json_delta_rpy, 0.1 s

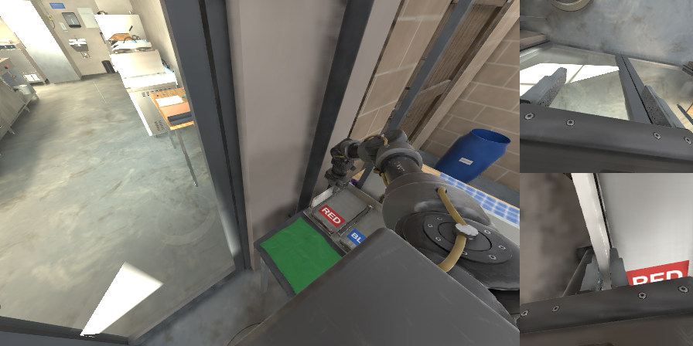R 446 -706 56, 0 -10 -99, -100 -6 0, 12. L 355 435 455, 0 0 -100, 0 100 0, 110. Base. Head -32 43. Camera 121 -44 763, 62 -38 -68, -52 -85 0

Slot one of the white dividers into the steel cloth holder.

{"right": {"position": {"x": -0.1, "y": 0.0, "z": -2.7}, "grip": 0.00}}
